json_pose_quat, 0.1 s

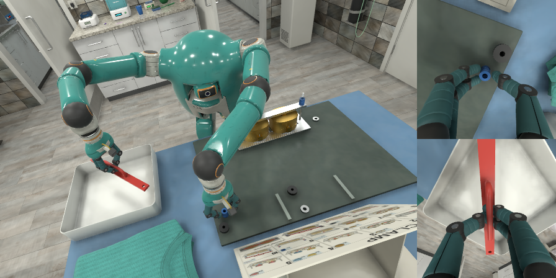R 587 -235 131, -1 -4 -100, 92 -39 1, 0, tips 0 1 142, 12 1 144, -12 1 144. L 681 145 40, -2 2 -100, 60 -80 -3, 18, tips 0 18 146, 12 -18 146, -12 -17 147. Base. Camera 1000 268 686, -68 -24 -70, -16 97 -18
{"right": {"position": [0.587, -0.235, 0.131], "rotation": [0.014, 0.834, 0.552, -0.014], "gripper": 0.000, "thumb": [0.000, 0.001, 0.142], "index": [0.012, 0.001, 0.144], "middle": [-0.012, 0.001, 0.144]}, "left": {"position": [0.681, 0.145, 0.040], "rotation": [0.013, -0.948, -0.319, 0.005], "gripper": 0.018, "thumb": [0.000, 0.018, 0.146], "index": [0.012, -0.018, 0.146], "middle": [-0.012, -0.017, 0.147]}, "base": [0.000, 0.000, 0.000]}

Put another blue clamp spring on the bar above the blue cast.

{"right": {"position": [0.587, -0.235, 0.133], "thumb": [0.000, 0.023, 0.126], "index": [0.012, -0.017, 0.133], "middle": [-0.012, -0.017, 0.133]}, "left": {"position": [0.680, 0.145, 0.040], "gripper": 0.009, "thumb": [0.000, 0.013, 0.146], "index": [0.012, -0.014, 0.146], "middle": [-0.012, -0.011, 0.147]}}
